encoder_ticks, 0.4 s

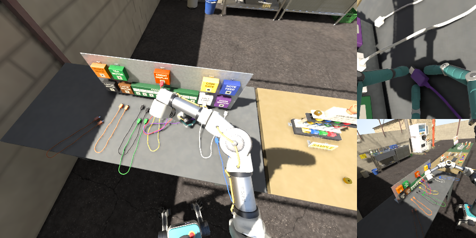R joints 138 9 -120 62 -94 106 122, 768 -183 17, 11 -69 -71, -11 70 -70, 29, tips 0 -21 199, 19 10 199, -19 9 199. Torso joints 86. Base. Camera 401 -15 751, 45 -8 -89, -18 -98 0
3616,2154,681,2752,981,3253,3439,29,0,-21,199,19,10,199,-19,9,199,86,0,0,2048

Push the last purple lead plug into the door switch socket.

3614,2154,680,2753,980,3251,3440,21,0,-16,199,14,9,200,-14,8,200,85,0,0,2048
